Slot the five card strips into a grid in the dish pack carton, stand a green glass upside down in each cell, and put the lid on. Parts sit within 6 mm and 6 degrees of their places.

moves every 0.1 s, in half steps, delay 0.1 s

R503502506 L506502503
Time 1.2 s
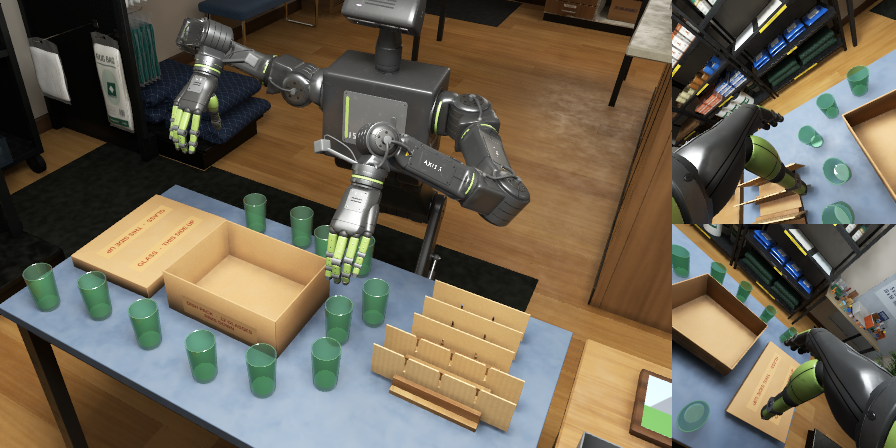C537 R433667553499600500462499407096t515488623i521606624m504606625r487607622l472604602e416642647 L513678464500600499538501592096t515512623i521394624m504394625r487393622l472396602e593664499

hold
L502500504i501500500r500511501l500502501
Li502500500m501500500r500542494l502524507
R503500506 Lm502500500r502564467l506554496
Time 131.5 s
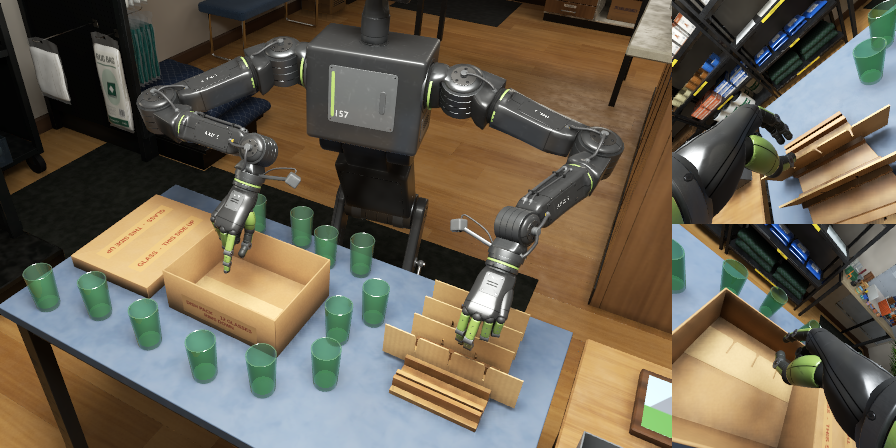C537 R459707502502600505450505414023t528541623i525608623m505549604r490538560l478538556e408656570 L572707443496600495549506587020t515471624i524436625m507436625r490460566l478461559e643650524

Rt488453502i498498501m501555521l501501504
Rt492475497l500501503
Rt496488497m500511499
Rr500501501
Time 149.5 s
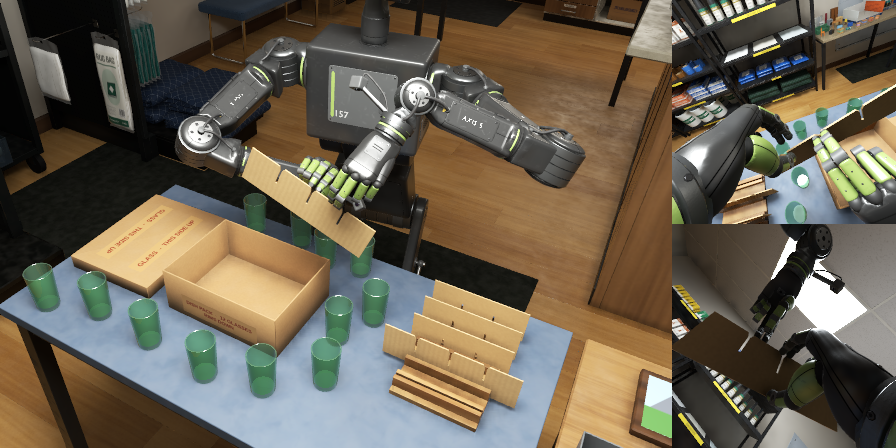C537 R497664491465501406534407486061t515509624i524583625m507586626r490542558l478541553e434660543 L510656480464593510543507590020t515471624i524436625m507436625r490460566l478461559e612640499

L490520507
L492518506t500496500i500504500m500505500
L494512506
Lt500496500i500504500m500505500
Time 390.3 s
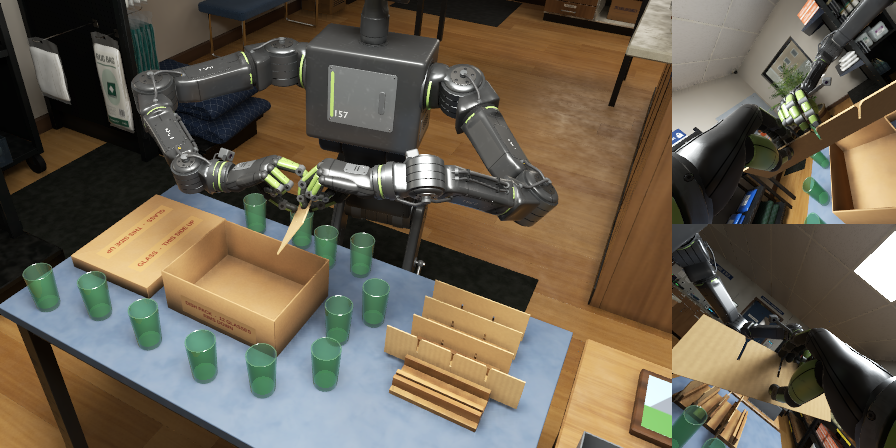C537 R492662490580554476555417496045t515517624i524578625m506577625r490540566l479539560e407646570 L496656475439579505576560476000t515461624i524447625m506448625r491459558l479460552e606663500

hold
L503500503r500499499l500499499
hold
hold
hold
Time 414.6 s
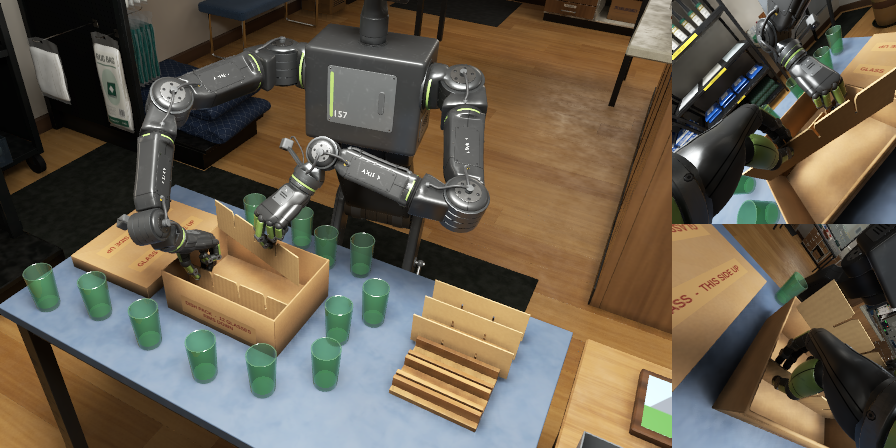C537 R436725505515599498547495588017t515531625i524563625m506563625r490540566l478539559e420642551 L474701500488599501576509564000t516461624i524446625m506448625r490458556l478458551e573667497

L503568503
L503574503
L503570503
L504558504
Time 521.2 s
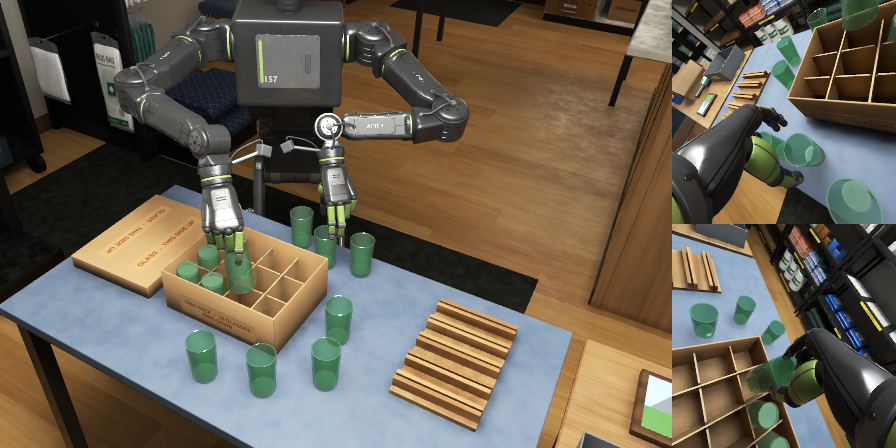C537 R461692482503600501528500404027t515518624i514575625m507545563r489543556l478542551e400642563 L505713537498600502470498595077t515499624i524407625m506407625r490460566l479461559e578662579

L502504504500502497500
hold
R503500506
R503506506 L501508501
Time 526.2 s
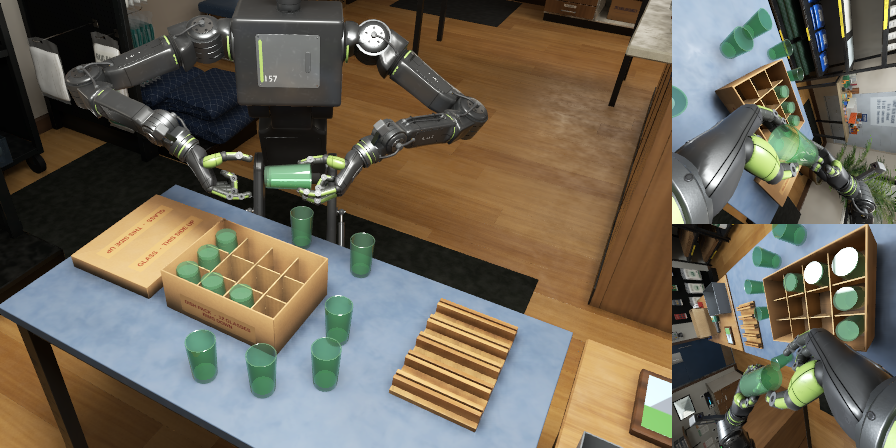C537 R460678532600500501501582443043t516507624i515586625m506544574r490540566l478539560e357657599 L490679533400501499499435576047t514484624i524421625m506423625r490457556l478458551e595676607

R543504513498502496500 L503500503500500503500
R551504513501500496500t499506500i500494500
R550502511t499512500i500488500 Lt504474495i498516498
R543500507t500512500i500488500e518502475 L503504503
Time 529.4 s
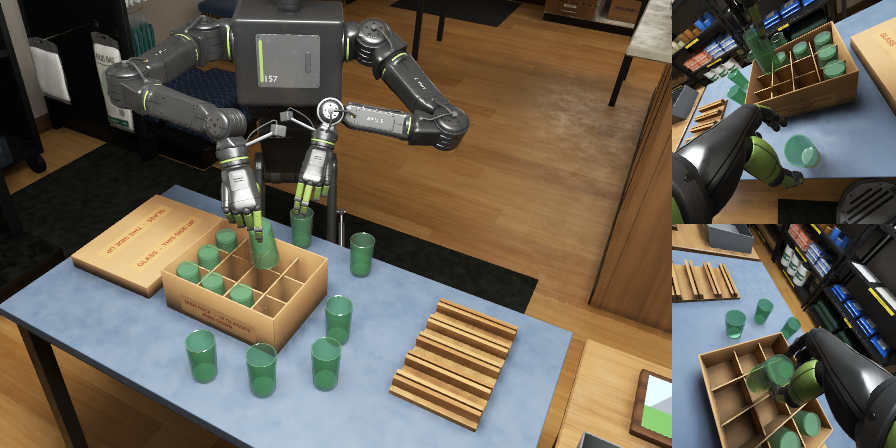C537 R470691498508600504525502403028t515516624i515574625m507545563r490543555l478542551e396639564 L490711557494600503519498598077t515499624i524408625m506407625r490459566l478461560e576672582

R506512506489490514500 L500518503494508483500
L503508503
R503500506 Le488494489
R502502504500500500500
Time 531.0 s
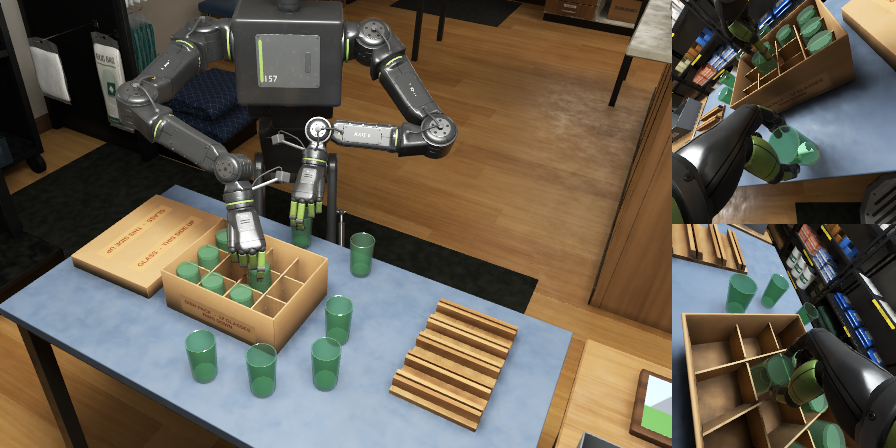C537 R468717498504600502529501404028t515516624i515574625m507545563r490543555l478542551e398651564 L488724556501600501523499597049t515485624i524420625m506422625r490459564l479461558e573677583

R502524504t500507499i501493499 L503498503t502475495i499517498m500513497r500500497l501500497
R503514506t500499500i500501500 L503484503e487486482
R503508506t500497500i499503500 L501450501r500500497l500500498e487470473
Rt500496500i499503500 L501418501t502475494r500500497l500500498e484460468
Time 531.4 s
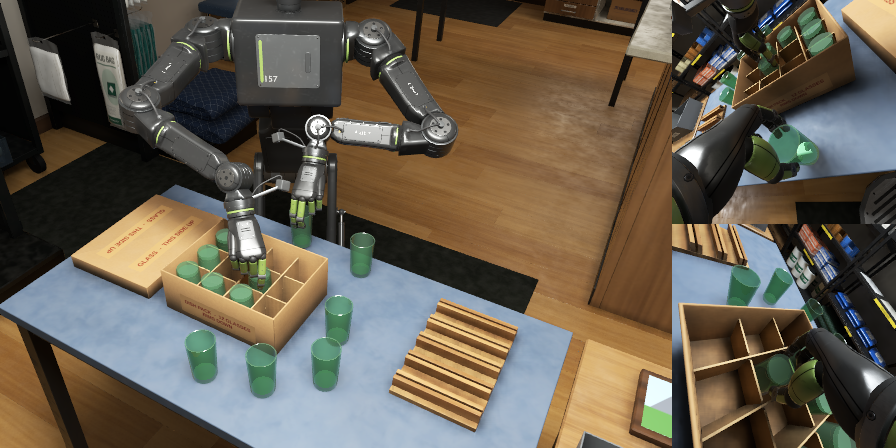C537 R468721498504600501529500404032t514514624i515577625m507545563r490543555l478542551e399655565 L489719556501600501523499597047t515485624i524421626m506423625r490460560l479461554e573674581

Ri500502500 L501398501e482452464
R502498504m500500501 L501398501e478448462
R502482504m500499502r500499502l500499501 L500414503t502474494i498515497r499499498l500499499
R502464504t500501500i500501500m500499505r500498504l501498504 L503438503
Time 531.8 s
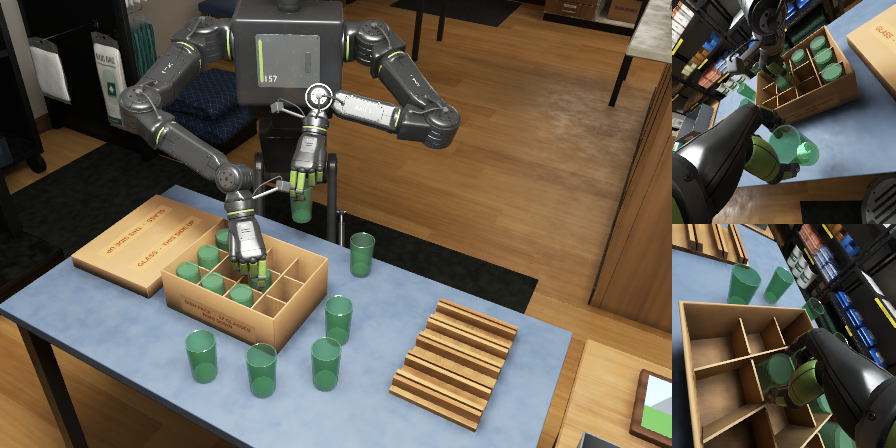C537 R468721498504600502529500404035t514512624i515579625m507545563r490543555l478542551e399655565 L488700556501600501523499597047t515485624i524421626m506423625r491460558l479461553e572666577

R502448507501502499500m500499507r500499503l500499503 L504468501500500503500
R500438508504504496500t500496500i500507500m500499507r500498506l501499505 L504488498502498507500m500511497r500499499l500499499
R493442519514512483500t500495500m500500506r500499504 L511492488509490520500
R487450531523522470500l500500503 L515488478516482535500
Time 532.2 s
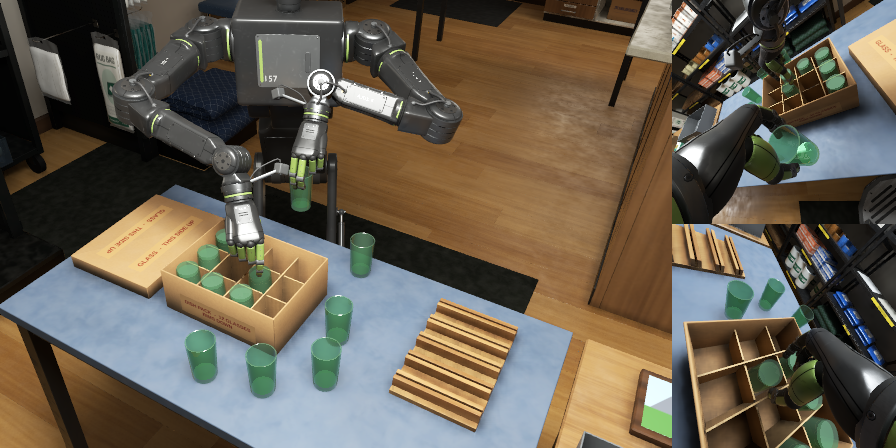C537 R468708500510599506525503403039t514509624i515584625m507543572r490541562l479540556e394648565 L489693555494600504520497598048t515485624i524421625m506423625r490459557l478459551e574662577

R481458540530530460500t501498500r500500502l500500502 L518484470521476545500r500498499l500499499
R477462544534532455500m500500501r500500502 L519482468524474550500
R477464547536534454500 L519482468525474552500
R479464549536534454500r500500502l500500501 L520484470525474552500
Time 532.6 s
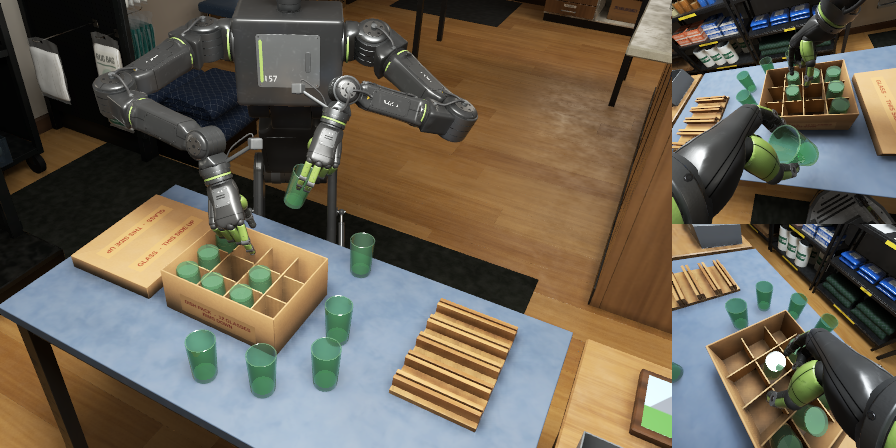C537 R464698509545587522505522403042t515507624i515586625m507544574r490541564l478540558e381649572 L491688548458589517505483599048t515485624i524421625m506423625r490457556l478458550e585667587

R479464549536534454500 L522484468524472553500e522516532
R480466547534532455500 L520484470523472552500
R480466547534532455500l501499501 L519486471523472552500
R480468550536534454500 L516488471524474553500
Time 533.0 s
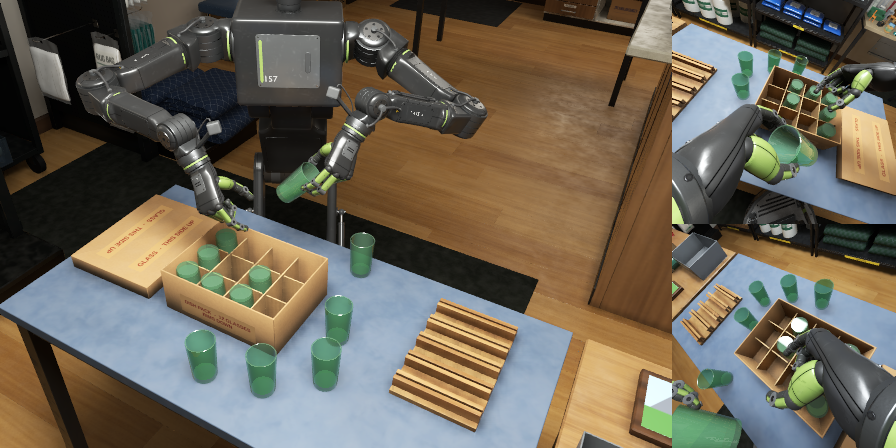C537 R460690518573562526494544411042t515507624i515586625m507543574r490541566l478540559e371651580 L493684541427566519495467594047t514485624i524421625m506423625r490457556l478458550e591669595

R480468550536534454500e449506557 L516486471525474552500
R483468550534532455500e453504558 L512488476525474552500t504474494
R491470547534532455500 L502494483524472553500
R504478542533532457500 L490498490523474549500
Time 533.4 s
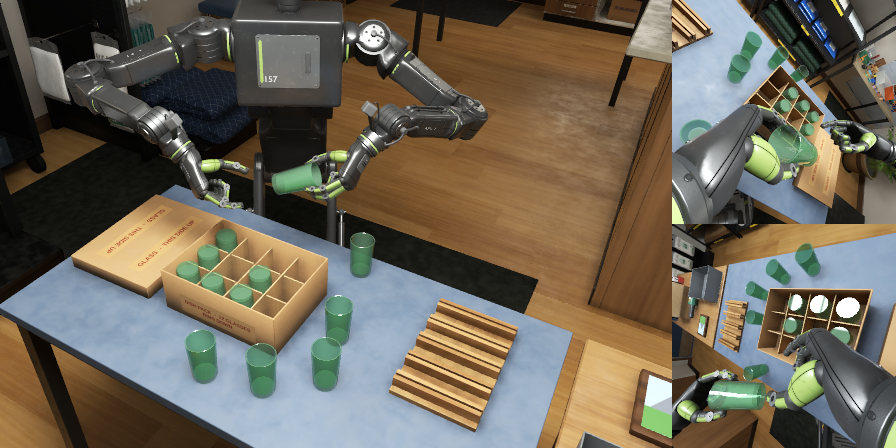C537 R457680529597521514494572430042t515507624i515586625m507543574r490541566l479539560e358653596 L494679534403523509495444583047t515485624i524421625m506424625r490457556l478458550e594676605

R518490528526526464500 L483502498518480539500
R526500513519518474500 L484504502514484529500
R521504507510508487500 L492504503506492517500
R511502505503502497500
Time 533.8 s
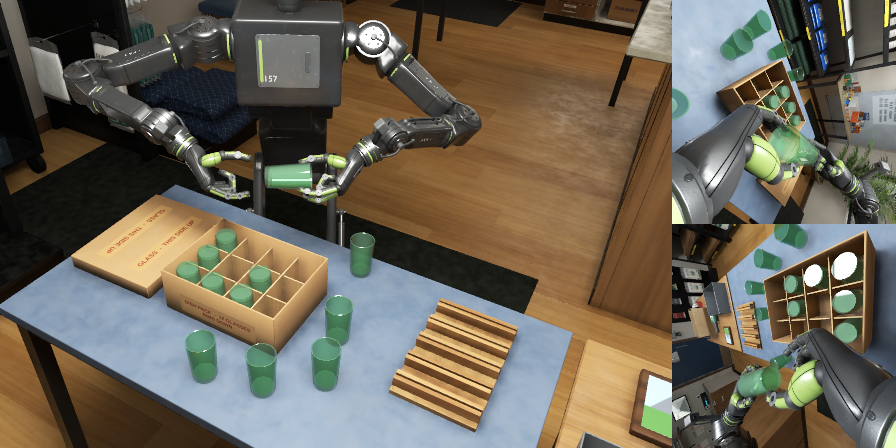C537 R460678532600500501501582442042t515507624i515586625m507543574r490541566l479539560e356655599 L490679533400501499499435576047t515485624i524421625m506424625r490457556l478458550e592682608

hold
L502502504500500500500
hold
hold
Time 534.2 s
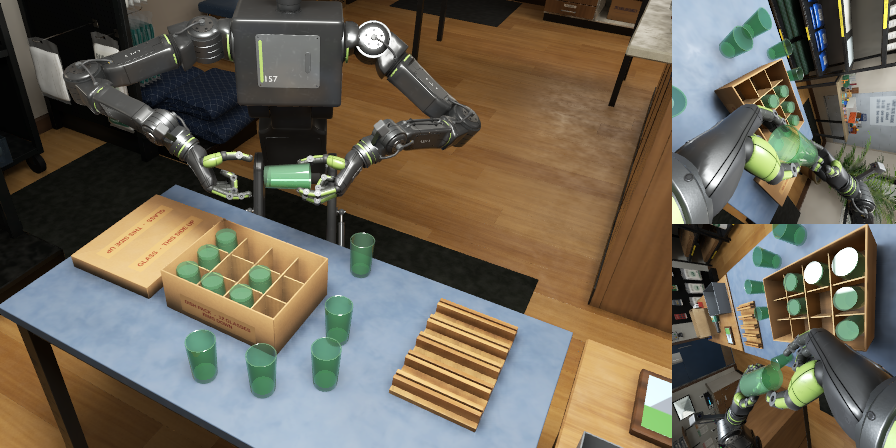C537 R460678532600500501501582443042t515507624i515586625m507543574r490541566l479539560e356655599 L490679533400501499499435576047t515485624i524421625m506424625r490457556l478458550e592682608

R519504507500502500500
R531504510500502497500
R543504513498502496500 L506500503
R550504514500502497500t499506500i500493500
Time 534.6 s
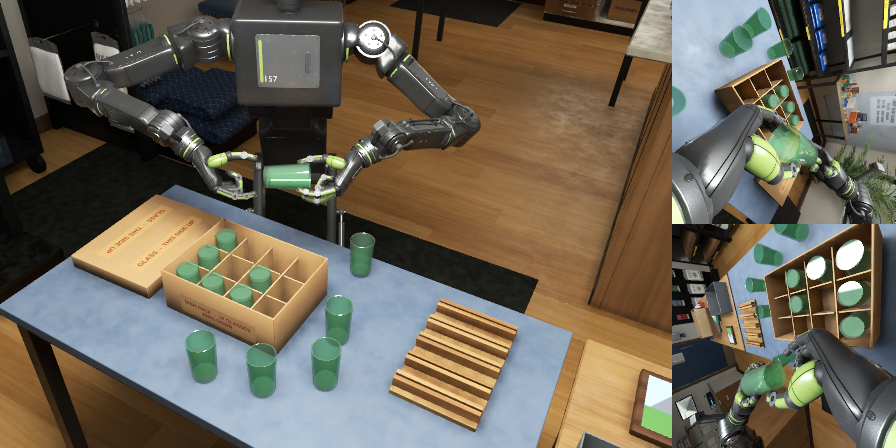C537 R463679533600498500502582442042t515507624i515586625m507543574r490541566l479539560e357655598 L490679533400501499499435576047t515485624i524421625m506424625r490457556l478458550e592682608

R550502511t499512500i500487500
R543502507501500499500t500512500i500488500 L503504503
R527504506t500510500i500490500 L503506503
R513506507t501501500i501495500 L502506504
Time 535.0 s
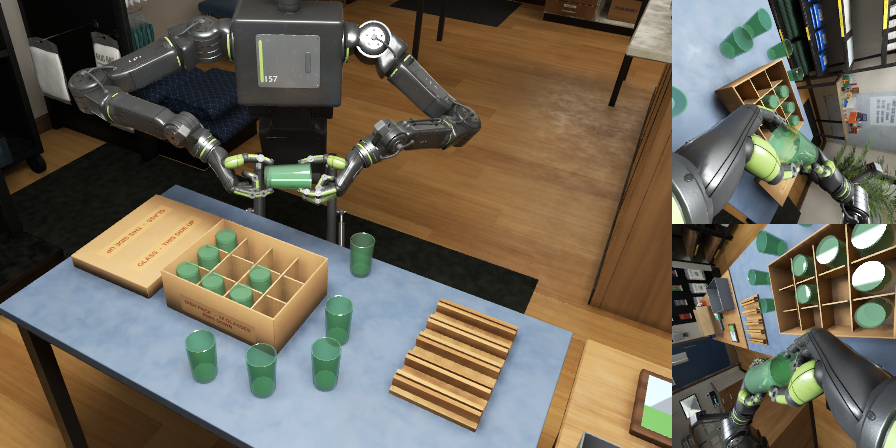C537 R472679533600496500503582443029t515516625i514577625m507543574r490541566l479539560e362657592 L490679533400501499499435576047t515485624i524421625m506424625r490457556l478458550e592682609

R507506507t501511498i502486497m500500498r500500498l500500498 L502506504
R507506507t502521496i504477495m500500497r500500497 L500508503t501480497i499512499m500508499
R509506505t501525495i503476494m500500497l501500497 L500508503t500493500i500504500m500503500
R509506505t501527494i503474493m500500497r500500497 L503508503t500501500i500499500m500499500
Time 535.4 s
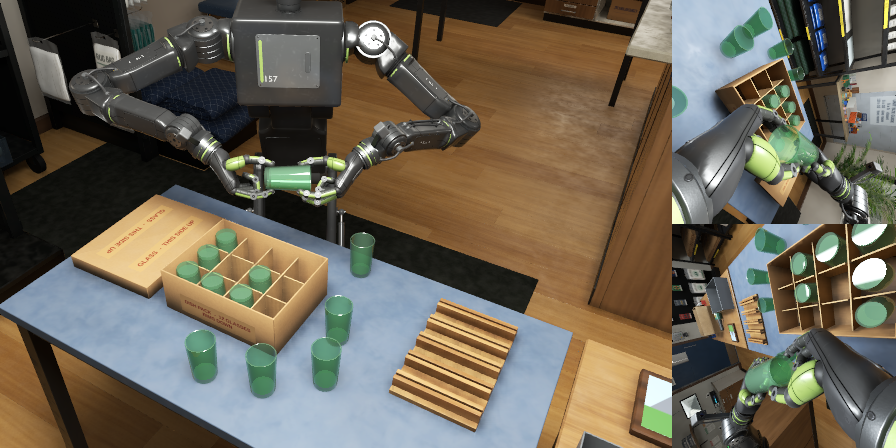C537 R472680534600496500503582443028t515516624i516575625m507544572r490541564l479539558e362658592 L490680533400501499499435576048t515485624i524421626m506423625r490457556l478458550e592683609

Rm500500497r500500497l501501497 L502508504t501503500i500497500m500497500
R507504507t502527494m500500497 L502508504t501504500i500495500m500495500
R507506507t503526494m500500497r499500497l500500498 L503508503t501515500i499485500m500484500r500502504l500501503
R503506506m500500497l500500498 L507508501t500513500i499489500m500487500
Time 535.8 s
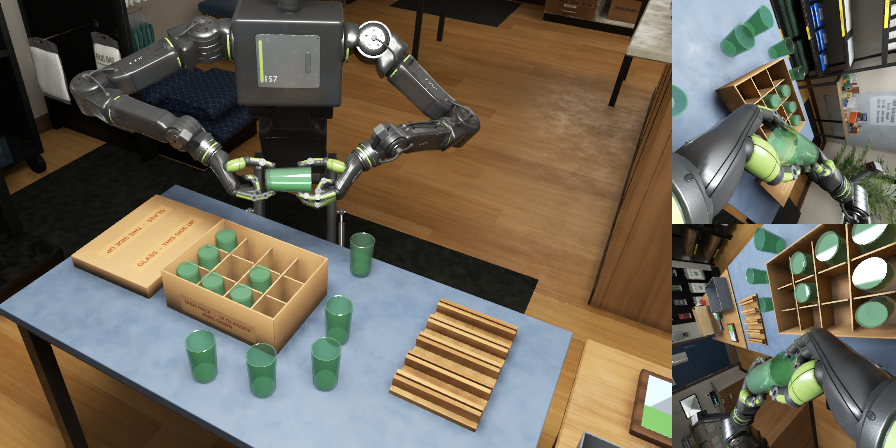C537 R472681534600496500503582443028t514517624i515575625m507544568r490540560l479540554e362658592 L490681533400500499499435576062t515492625i524414626m506416625r490457556l478459551e592683609

R489506506499500501500m500500497r500501497l500500498 L521506504t500508500r500502507l501502506
R476504499496498504500 L538506503498500496500t500501500r500500504l501501503
R484502482486490517500m500501498r500501498l500501498 L548512502494506480500t500499500i500501500r500500502
R500500462477480530500 L551520501488512466500r500500502l500500502
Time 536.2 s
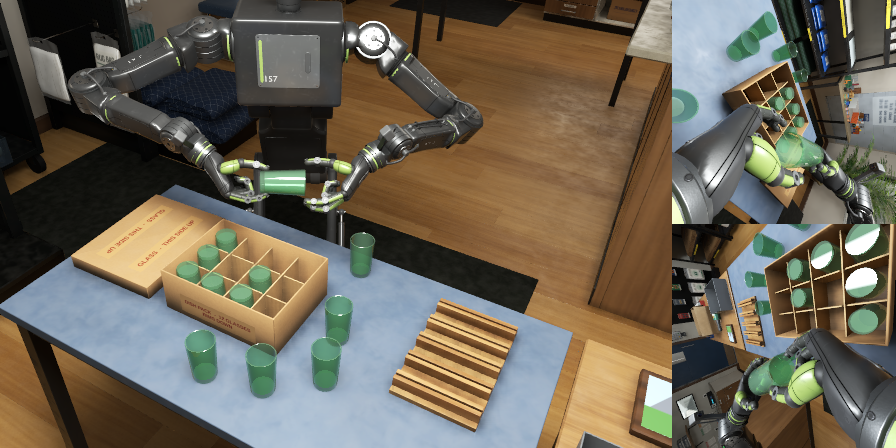C537 R468683532600502503500579439028t514517624i515575625m507544564r490541557l479540552e361657593 L496683533400507501496437578077t515500624i523407626m506407625r490459562l479460556e595680611

R518500449471472542500e542484444 L549526497486518457500t500499500
R530500443466468548500m500501499r499501499l500501499e556474432 L548530496485520449500r500500502
R532498443465466549500 L544530497482520447500r500500502l500500502
R534500444465466549500 L541532500480520445500
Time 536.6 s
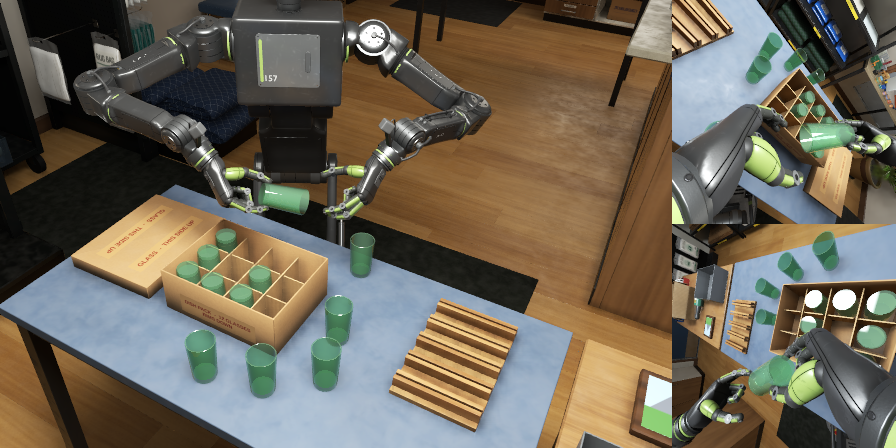C537 R472684519590538521493561421028t514517624i515575625m507545563r490542556l478541551e372652579 L507691532411543511487450586076t515499624i523408626m506407625r490459565l478460558e598672609

R532500445465466549500 L541530500483518445500
R532500445463466551500 L541530500483518445500r500501501l501500501
R535500445463468551500 L541532500482520447500
R537502447465468549500 L540534502482520447500
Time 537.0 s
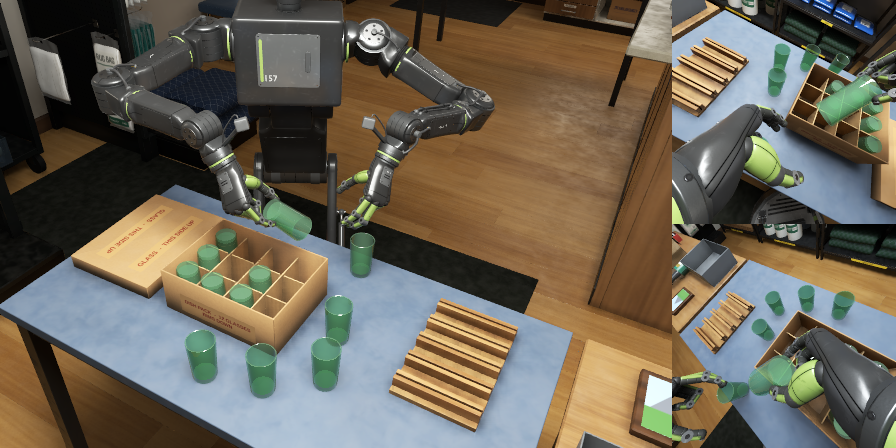C537 R478686506562574526498535406028t514517624i515575625m507545563r490542556l478542551e389644567 L516699532438577514483470594076t515499624i523408626m506407625r490460566l479461560e598668605

R535502448463466548500 L537534502482520447500
R534504450462466549500 L537536502482520447500
R533510454463466551500 L533538503483520445500
R530516462464468546500 L524540504483518448500e475506462
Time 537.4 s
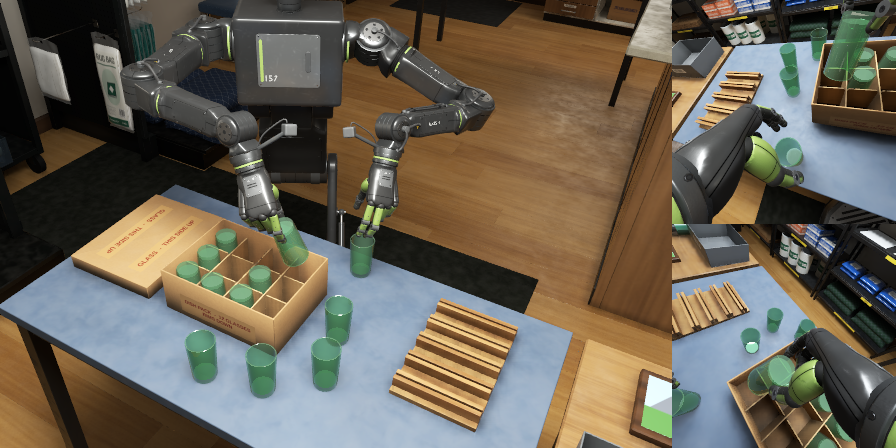C537 R484688494524596514516511402028t514517624i515575625m507545563r490542556l478542551e409637561 L525707531477597508490489599076t515499624i523408626m506407625r490460566l479461560e597667602

R521522478470474538500 L514536502485514458500
R511524494478482529500 L504528504488512469500
R506514503489490514500 L499516504494506483500
R503506506 L502508504
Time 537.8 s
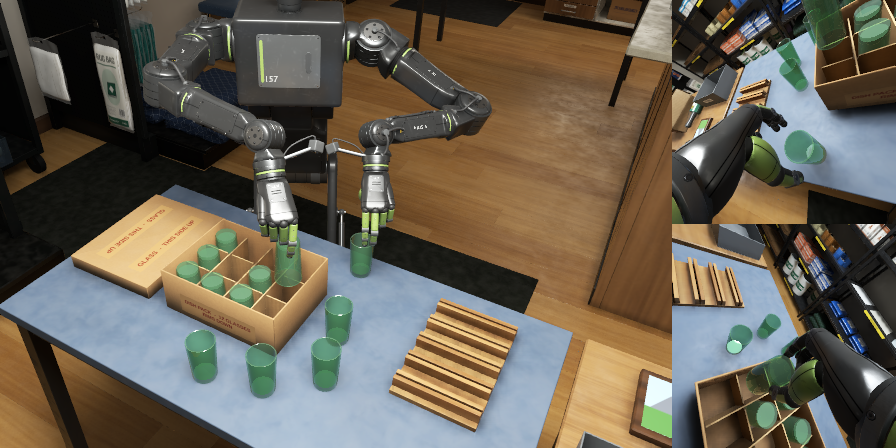C537 R486692490502600500529500404029t515517624i515574625m507545563r490542556l478542551e416636560 L528713531500600501497499600076t515499624i524408626m506407625r490460566l479461560e595668599

hold
hold
hold
hold
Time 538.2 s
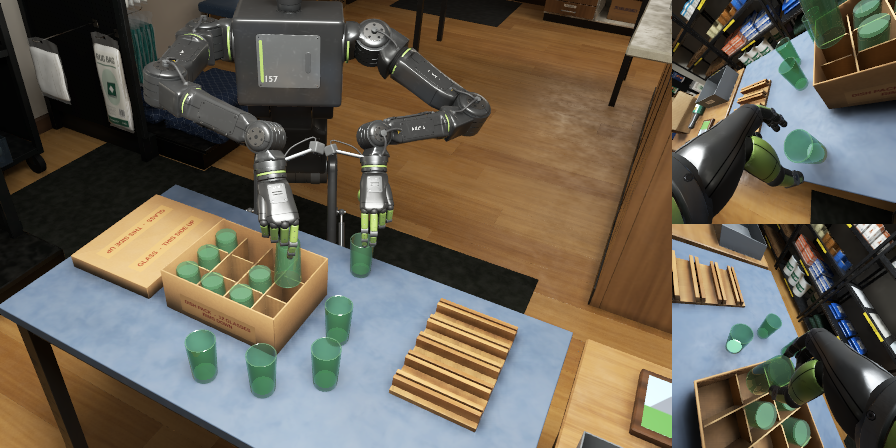C537 R486692490502600500529500404029t515517624i515574625m507545563r490542556l478542551e416637560 L528713531501600501497499600076t515499624i524408626m506407625r490460566l479461560e594669599

R500498506
R499498507
hold
R502500504499500501500
hold
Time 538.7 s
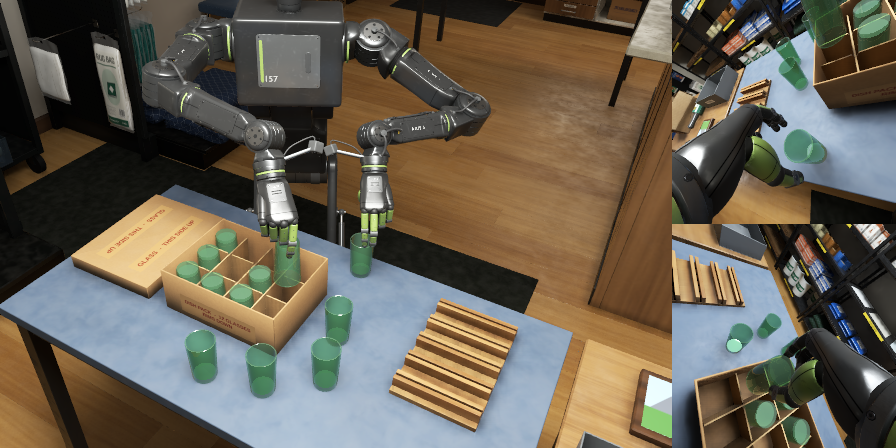C537 R485692490502600500529500404029t515517624i515574625m507545563r490542556l478542551e415637560 L528713531501600501497499600076t515499624i524408626m506407625r490460566l479461560e594669599

hold
R502510504500500497500 L499512499
R500522503 L496524493t500494500i500505500m500506500
R499542501501500499500 L494538494t500488500i500511500m500512500
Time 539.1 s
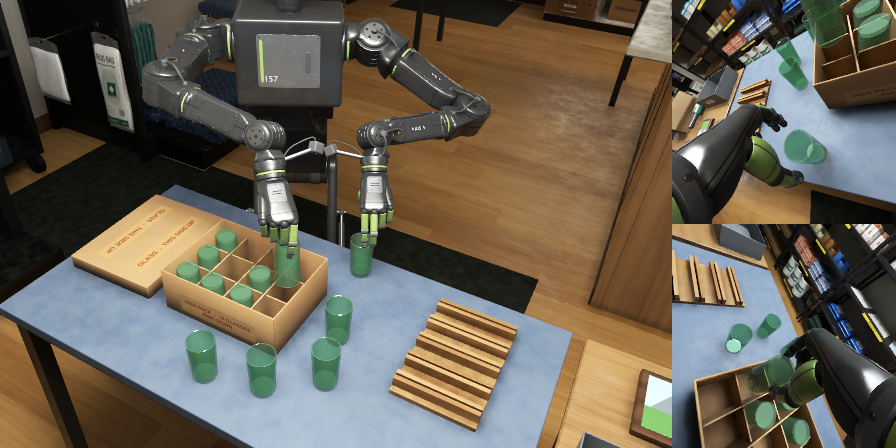C537 R485693490502600499529499404029t515517624i515574625m507545563r490542556l478542551e415637560 L527714531501600501497499600076t515499624i523408626m506407625r490460566l479461560e594669599

R499558501501500499500 L497546497t500488500i500511500m500512500
R500568506 L501542501t500489500i500511500m500512500
R500572506 L503528503t500501500i500507500
R502570504 L503516503500500500500t500493499i500502499m500502499r500500499l500500499
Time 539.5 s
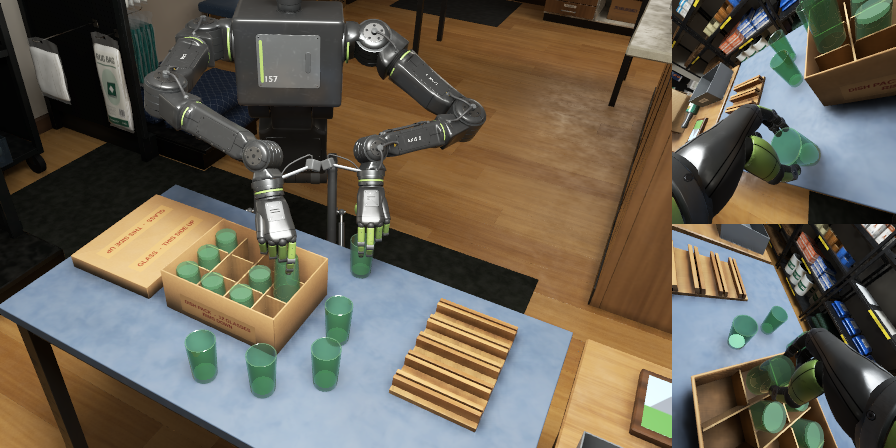C537 R485706489503600500529499404029t515517624i515574625m507545563r490542556l478542551e416646560 L526723530501600501497499600053t515488625i524420626m506421625r490460566l479461560e592674599

R503566506 Lt501482498i499505499m500504499r500500497l500500497
R500550506 Lt502473496i499508499m500507498
R500534506t502520496i502480496r500501500 Li499509499r500500497
R502520504t501507499i501493499 L503500503t502474495i499515498m500513497r500500497l501499498
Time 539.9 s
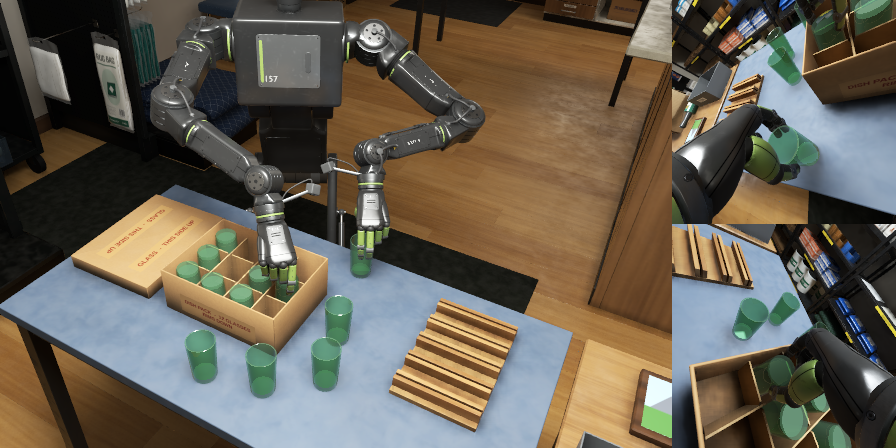C537 R485719489503600500529499404029t515516624i515574625m507545563r490542556l478542551e418652560 L526724530501600501497499600050t515485624i523420625m506421625r490460564l479461557e592674599

R503514506t500499500i500501500r500499500 L503490503m500514497r500500497l501499498
Rt500497500i500503500r500499500 L503460503r500500497l501499498
Rt500496500i500503500 L503426500t502474494r500500497l500500498
L501404501e492462465
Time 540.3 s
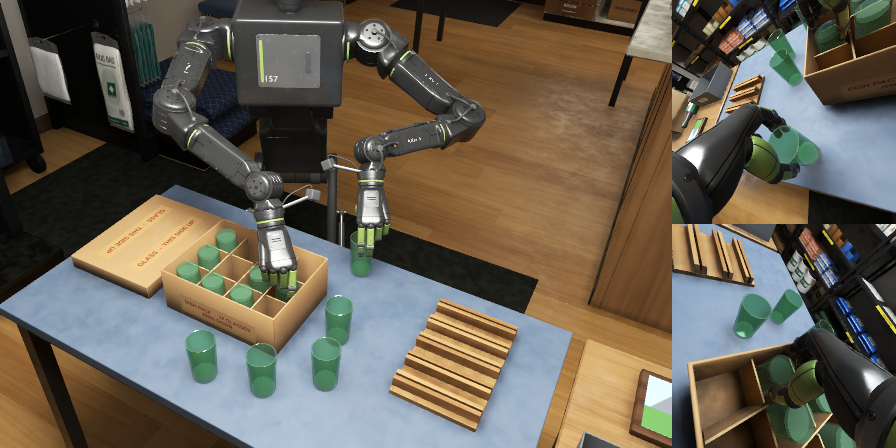C537 R485721489503600500529499404032t515514624i514577625m507545563r490542556l478542551e418653560 L526720530501600501497499600049t515486625i524421625m506422625r490460561l479460555e592673599

R500498506 L501396501r500499497l500500498e492458462
R500482506i500501500 L503408503e488464464
R502464504t500501500m500499503r500499502l500499501 L503428503
R502444507501502499500i500501500m500499506r500499506l500499503 L501458501500500503500r499499499l500499498
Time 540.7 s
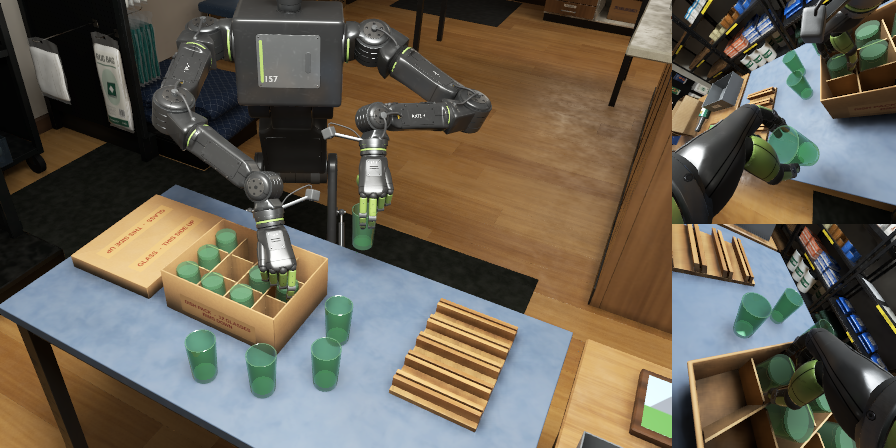C537 R485719489503600500529499404035t515512624i515579625m507545563r490542556l478541551e417650560 L526698530501600501497499600049t515486624i524421625m506422625r491459557l479459552e593662594

R497438511506504494500t500496500i500507500l501497504 L497486503503498508500
R484442523514512483500t500495500m500500506l501499506 L489492503508492521500
R470452540525522468500m500499505r500500502l500500504 L479486505512486536500t503473495r500498499
R459460549531530458500m500499505r500500502l500500503 L470482505515482548500
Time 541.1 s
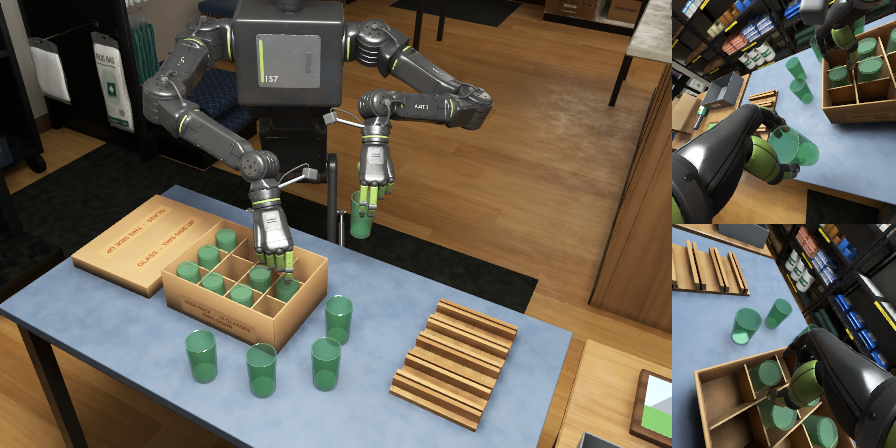C537 R483708492510599505525502403040t515509624i514584625m507544569r490541562l479539555e412646560 L525693530494600504494496600049t515486624i524421625m506422625r490459557l478459551e593662594

R456464555534532455500r500500502 L468482505517482552500
R456466558536534454500r500500502l501500502 L468484505516482553500
R456466558536534454500r500500502 L469484506516480553500
R458466559536534454500r500500502e415516546 L468484508517480555500
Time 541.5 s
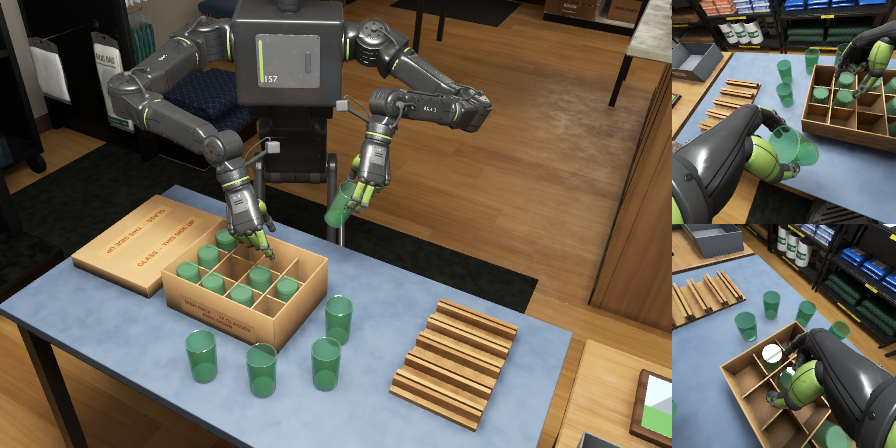C537 R475698503545587521505521402042t515507624i514586625m507543574r490540564l478539558e392646566 L515689531456589512486479597049t515486624i524421625m506422625r490457556l478458551e594665596

R456468561536532454500e417514553 L466486507517480555500
R456468561537532452500e422522559 L465486508518480553500
R459468561537534452500 L463486509518480553500
R459468561536534454500 L463486509517480555500
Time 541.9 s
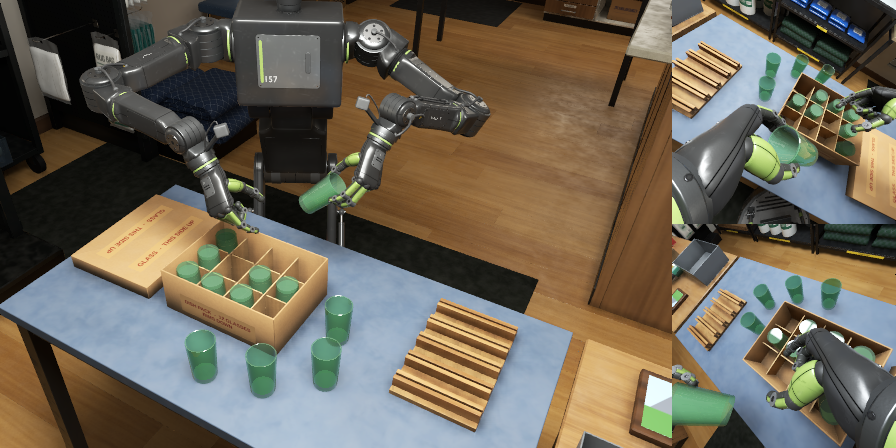C537 R465688517580554525493550414042t515507624i515586625m507543574r490540566l479539559e369650582 L505683532419558513484457589049t515486624i524421625m506422625r490457556l478458551e594673602

R462470560536532454500 L463490509516480553500
R470472560536532454500 L462492508516480553500e476544505
R483476553533532457500 L462496508517482552500
R505486535527526465500 L469500506514486543500
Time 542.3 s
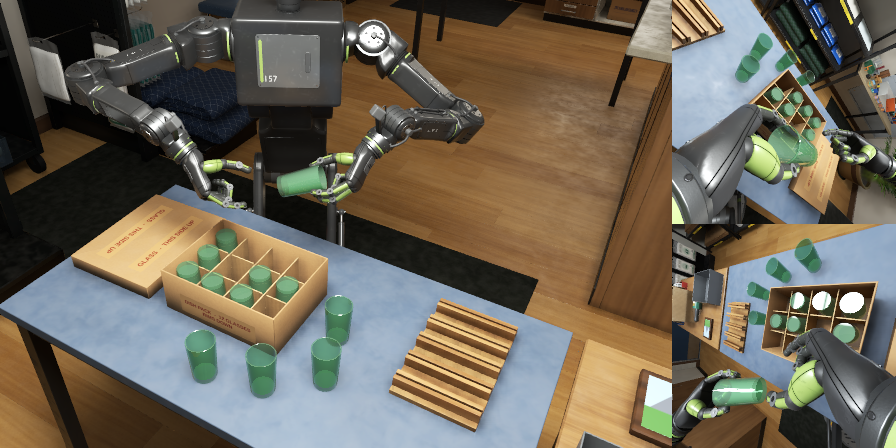C537 R457680529598517511495574433042t515507624i515586625m507543574r490540566l479539559e357652597 L495679533402519505492441580049t515486624i524421625m506422625r490457556l478458551e592682607

R522496518519518474500 L477504503509490531500
R521502509511508486500 L490504502505494515500
hold
L503502503499500501500
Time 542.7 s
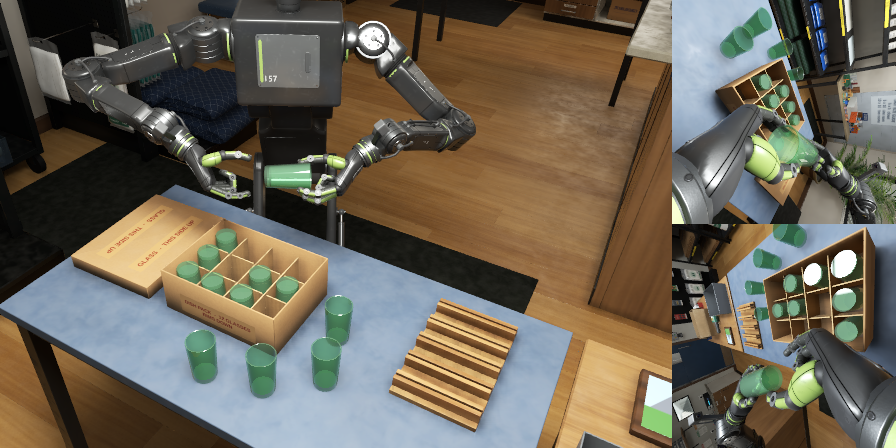C537 R460678532600499501501582443042t515507624i515586625m507543574r490540566l479539559e356653599 L490679533400501499499435576049t515486624i524421625m506422625r490457556l478458551e590686609

hold
hold
hold
hold
R507502501
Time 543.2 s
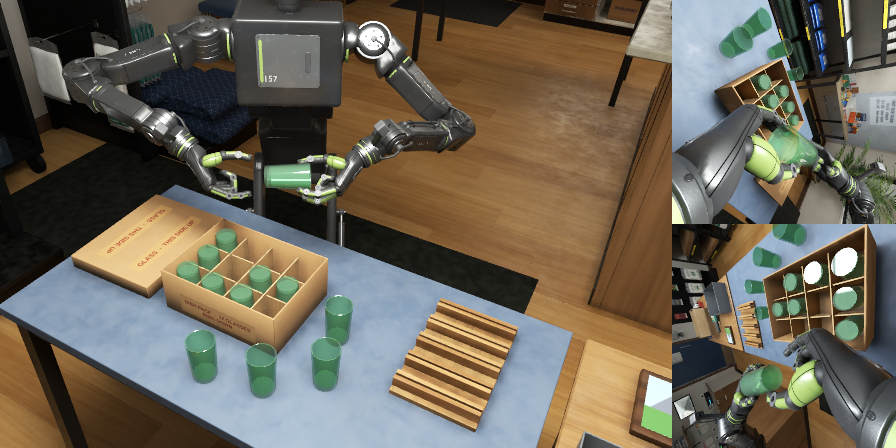C537 R460678532600500501501582443042t515507624i515586625m507543574r490540566l479539559e356653599 L490679533400500499499435576049t515486624i524421625m506422625r490457556l478458551e590686609

hold
R507502504
hold
hold
hold
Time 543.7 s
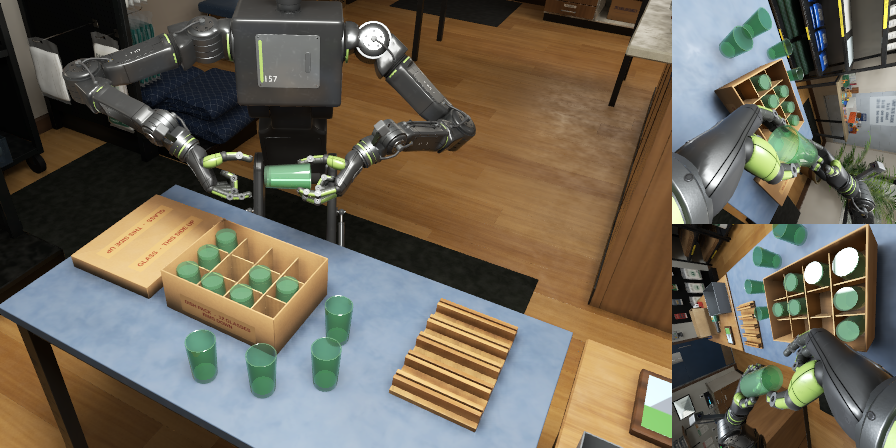C537 R460678532600500501501582443042t515507624i515586625m507543574r490540566l479539559e356653598 L490679533400500499499435576049t515486624i524421625m506422625r490457556l478458551e590686609

B500502498
B501507493
B503514485
Lt504473494 B505521477
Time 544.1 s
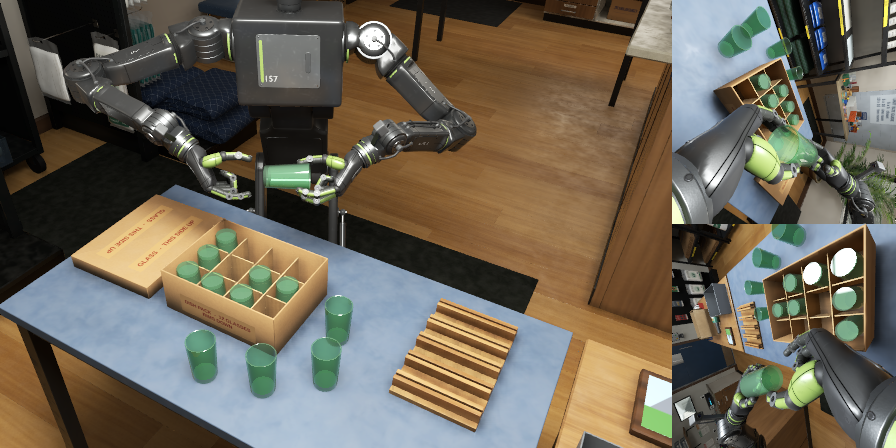C537 R460678532600499499500582443042t515507624i515586625m507543574r490540566l479539559e358653601 L490679533400501502501435576049t515486624i524421625m506422625r490457556l478458551e592686606

L510502501 B507528469
B508535462
B510540456
B511546450
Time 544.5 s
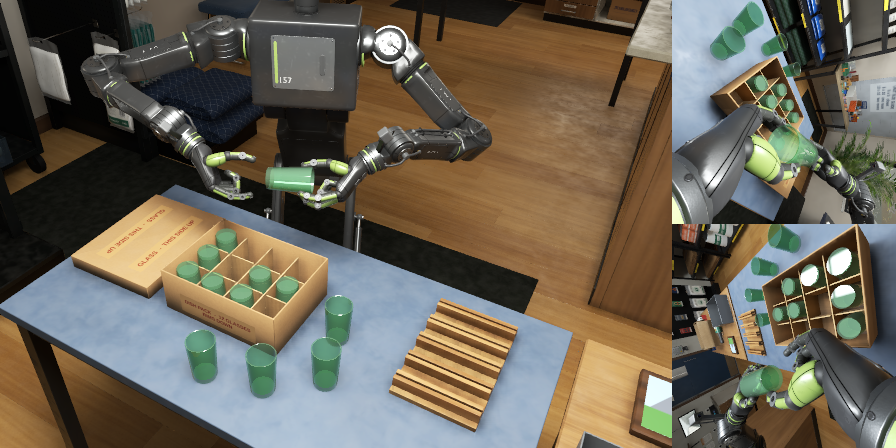C537 R462678531599500490494582443042t515507624i515586625m507543574r490540566l479539559e365653607 L492679529401500511508435576049t516485624i524421625m506422625r490457556l478458551e598686596

B513551444
B514555439
B516558434
B516561431
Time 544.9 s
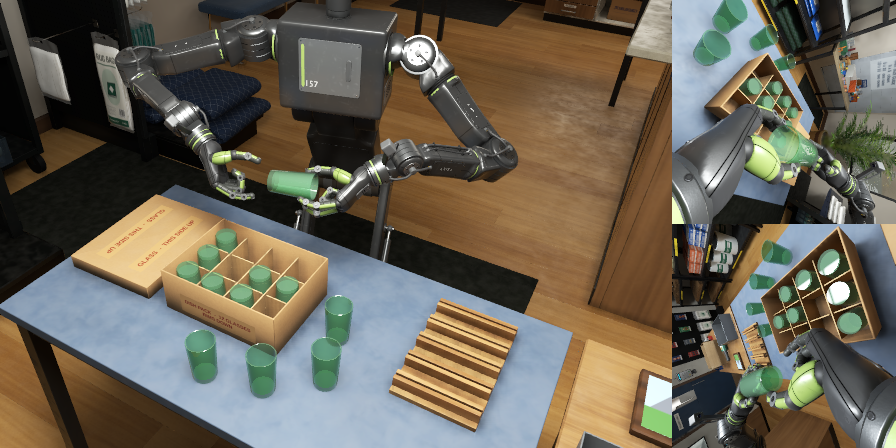C537 R464678530596500472484582445042t515507624i515586625m507543574r490540566l479539559e381653621 L493678522404500528521435573049t516485624i524421625m506422625r490457556l478458551e609686570

B516565428
B516566426
B517566425
R493504499500502500500 B517566426
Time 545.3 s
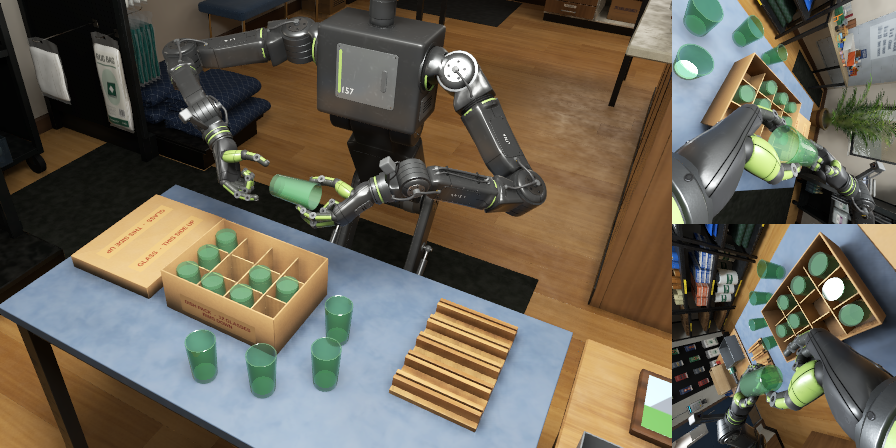C537 R468678527588500452472582450042t515507624i515586625m507543574r490540566l479539559e406654635 L494678514413500549537435566049t516485624i524421625m506422625r490457556l478458551e615687535

B518565428
B518564430
B518562432
B516559434
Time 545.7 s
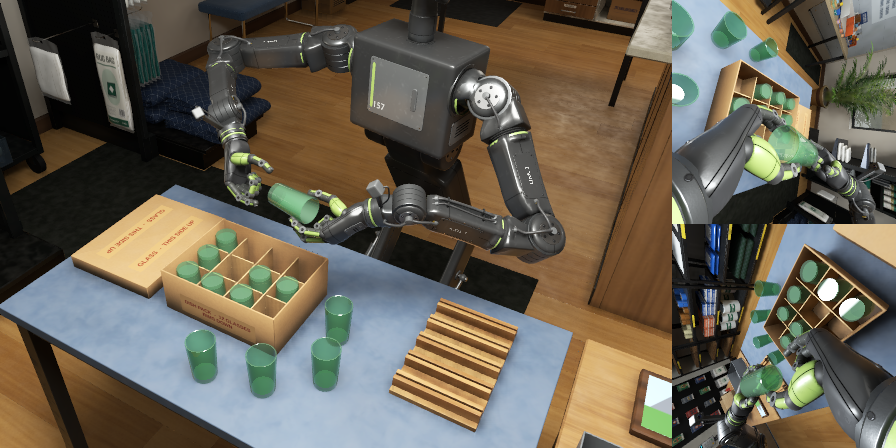C537 R469679523574501433461582458042t515507624i515586625m507543574r490540566l479539559e433654645 L492679503426500567551435556049t516485624i524421625m506422625r490457556l478458551e614687499

B515554438
B513550443
B511545449
B509540456
